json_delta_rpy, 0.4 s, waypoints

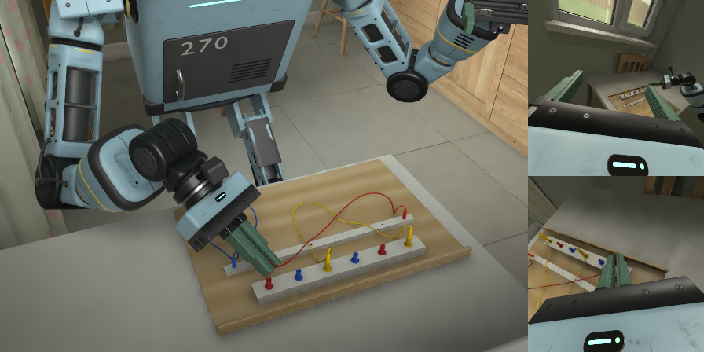R 594 -105 828, 67 46 -58, 56 -83 0, 4. L 437 369 1023, 81 -59 -7, -59 -81 2, 110. Camera 1063 -271 1354, -75 26 -61, 35 94 -2

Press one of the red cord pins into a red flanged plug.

{"right": {"position": {"x": 0.1, "y": 0.1, "z": -2.1}, "rotation": {"roll": 0.1, "pitch": 0.0, "yaw": -0.3}, "grip": 0.00}}
